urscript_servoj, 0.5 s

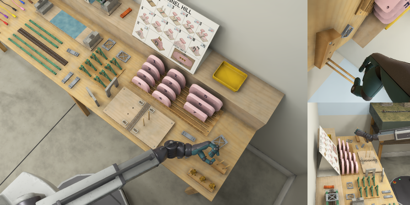R joints 19 71 160 -118 -37 33, 736 -397 112, 2 -100 0, 100 2 0, 5, tips 17 30 104, 18 65 105, 7 36 86, -9 31 79, -18 32 70. Torso joints 693. Base. Camera 381 -296 1386, 27 23 -93, 66 -76 0
servoj([0.3363, 1.2372, 0.160, -2.0519, -0.6483, 0.5787])
rq_move(241)
set_thumb([0.017, 0.030, 0.104])
set_index([0.018, 0.065, 0.105])
set_middle([0.007, 0.036, 0.086])
set_ring([-0.009, 0.031, 0.079])
set_little([-0.018, 0.032, 0.070])
set_torso([0.693])
set_base([0.000, 0.000, 0.0000])

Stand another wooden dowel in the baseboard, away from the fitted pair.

servoj([0.3848, 1.2461, 0.171, -2.0755, -0.5997, 0.5844])
rq_move(248)
set_thumb([0.017, 0.033, 0.104])
set_index([0.018, 0.063, 0.105])
set_ring([-0.009, 0.031, 0.078])
set_little([-0.018, 0.032, 0.071])
set_base([0.000, 0.000, 0.0001])
